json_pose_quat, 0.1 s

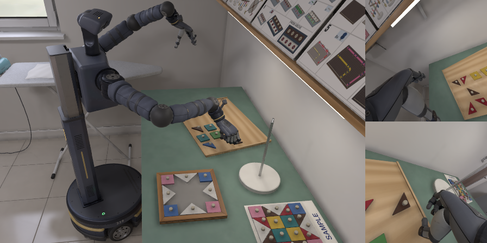R 525 -570 863, 2 -4 -100, 41 -91 4, 13, tips 17 27 107, 17 66 108, 7 44 74, -10 41 66, -21 39 59. L 539 -91 1218, 0 0 -100, -100 0 0, 96, tips 15 12 123, 21 -106 124, 4 -106 125, -13 -107 122, -28 -104 102. Base. Camera -251 -1422 1740, 42 72 -56, 87 -49 2
{"right": {"position": [0.525, -0.570, 0.863], "rotation": [0.021, 0.977, 0.211, 0.004], "gripper": 0.013, "thumb": [0.017, 0.027, 0.107], "index": [0.017, 0.066, 0.108], "middle": [0.007, 0.044, 0.074], "ring": [-0.010, 0.041, 0.066], "little": [-0.021, 0.039, 0.059]}, "left": {"position": [0.539, -0.091, 1.218], "rotation": [0.001, -0.708, 0.707, 0.000], "gripper": 0.096, "thumb": [0.015, 0.012, 0.123], "index": [0.021, -0.106, 0.124], "middle": [0.004, -0.106, 0.125], "ring": [-0.013, -0.107, 0.122], "little": [-0.028, -0.104, 0.102]}, "base": [0.000, 0.000, 0.000]}

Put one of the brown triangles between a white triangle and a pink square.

{"right": {"position": [0.564, -0.557, 0.857], "rotation": [0.021, 0.988, 0.151, 0.002], "middle": [0.007, 0.044, 0.073], "ring": [-0.010, 0.041, 0.065], "little": [-0.022, 0.040, 0.058]}, "left": {"position": [0.538, -0.091, 1.218], "rotation": [0.000, -0.708, 0.707, 0.000]}}
